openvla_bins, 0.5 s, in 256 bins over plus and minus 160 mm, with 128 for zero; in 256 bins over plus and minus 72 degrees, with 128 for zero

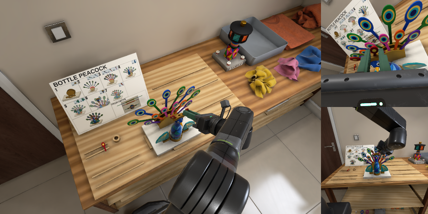R 113 25 795, -66 -32 68, 73 -5 68, 17. Base. Camera 944, 2 -53 -85

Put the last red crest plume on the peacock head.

131 130 123 126 128 128 65 128 128 128
